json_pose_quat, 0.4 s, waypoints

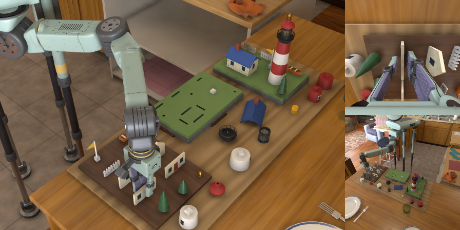R 827 184 60, 0 0 -100, -93 -38 0, 21. Base. Camera 1515 -68 996, -66 32 -68, 44 90 0
{"arm": {"position": [0.827, 0.184, 0.060], "rotation": [0.000, -0.830, 0.558, 0.001], "gripper": 0.021}, "base": [0.000, 0.000, 0.000]}

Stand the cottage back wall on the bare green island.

{"arm": {"rotation": [0.000, -0.828, 0.560, 0.000], "gripper": 0.000}}
